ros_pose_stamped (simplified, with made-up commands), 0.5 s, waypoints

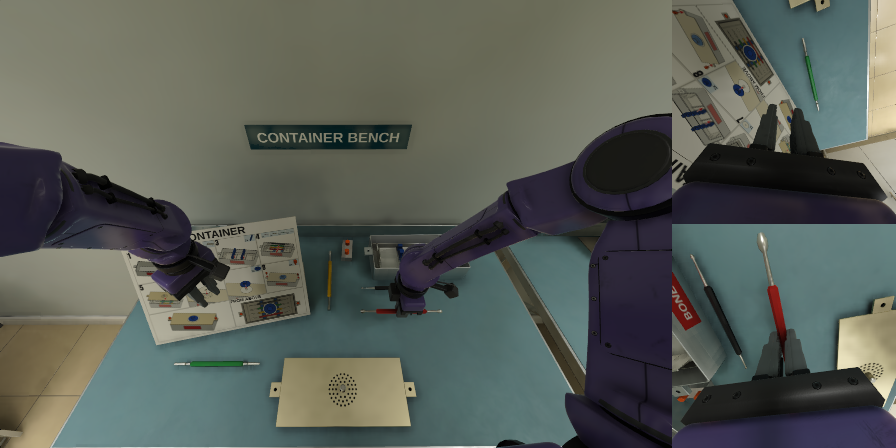R 413 -210 897, 0 0 -100, -100 9 0, 10. L 421 248 1043, 0 0 -100, -82 57 0, 22. Base. Camera 131 -9 1537, 69 -6 -72, -9 -100 0
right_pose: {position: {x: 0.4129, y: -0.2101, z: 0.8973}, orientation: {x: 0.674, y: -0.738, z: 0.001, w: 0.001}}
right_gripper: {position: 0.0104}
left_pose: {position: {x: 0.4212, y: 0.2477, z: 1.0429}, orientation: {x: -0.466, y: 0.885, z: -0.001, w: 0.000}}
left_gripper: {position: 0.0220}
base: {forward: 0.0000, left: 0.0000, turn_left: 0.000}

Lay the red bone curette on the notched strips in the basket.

right_pose: {position: {x: 0.5703, y: -0.3155, z: 0.9186}, orientation: {x: 0.681, y: -0.733, z: 0.000, w: 0.002}}
right_gripper: {position: 0.0003}
left_pose: {position: {x: 0.4211, y: 0.2486, z: 1.0426}, orientation: {x: -0.466, y: 0.885, z: -0.001, w: 0.000}}
